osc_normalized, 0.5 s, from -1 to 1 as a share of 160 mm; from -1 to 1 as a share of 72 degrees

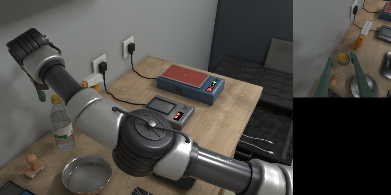R 66 -746 1101, -40 -31 -86, -63 78 1, 56. Camera 559 -127 1623, -70 -41 -58, -51 86 1

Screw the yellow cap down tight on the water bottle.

[-0.026, -0.021, 0.102, 0.004, -0.002, 0.453, -0.17]
